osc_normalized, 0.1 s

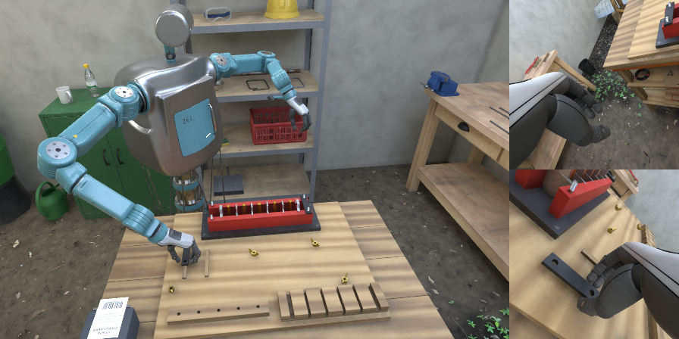R 409 -391 889, 0 0 -100, 77 64 0, 29, tips 15 24 124, 21 67 125, 4 67 125. L 421 331 1056, 0 0 -100, -100 0 0, 23, tips 15 -28 124, 22 -66 125, 5 -66 125. Base. Camera 1027 -831 1716, -49 67 -56, 82 58 -3

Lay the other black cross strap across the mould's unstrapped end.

[0.000, 0.000, 0.000, 0.000, 0.000, 0.000, 0.56, 0.001, 0.009, 0.000, 0.000, -0.011, -0.001, 0.000, -0.008, 0.000, 0.000, 0.000, 0.000, 0.000, 0.000, 0.000, 0.51, 0.000, 0.000, 0.000, 0.000, 0.000, 0.000, 0.000, 0.000, 0.000, 0.000, 0.000, 0.000]
